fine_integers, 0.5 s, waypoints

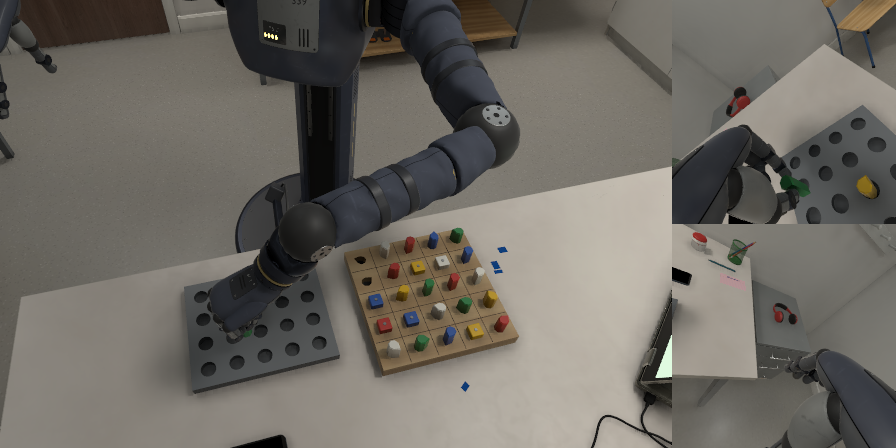R 475 -294 1062, 0 0 -100, 100 0 0, 96, tips 15 -12 123, 21 106 124, 4 106 125, -13 107 122, -28 104 102. L 646 113 849, 1 0 -100, -58 82 -1, 4, tips 15 -34 124, 15 -60 126, 7 -44 67, -9 -40 59, -21 -40 53. Camera 944 346 1526, -60 -18 -78, -30 96 1
47485,-29410,106207,-22200,-22196,7,9600,1494,-1202,12307,2111,10564,12424,395,10632,12533,-1255,10667,12163,-2814,10435,10223,64570,11275,84917,-9458,29819,-62,358,1469,-3356,12427,1550,-6015,12564,683,-4414,6680,-948,-4033,5889,-2116,-3971,5344

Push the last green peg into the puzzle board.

47481,-29442,106201,-22212,-22196,11,9600,1492,-1200,12307,2113,10562,12425,393,10631,12533,-1256,10666,12164,-2815,10434,10224,55493,18962,84782,-7017,30578,22,0,1621,-4909,11943,1802,-4496,12053,685,-4418,6270,-1048,-4186,5584,-2099,-4029,5250
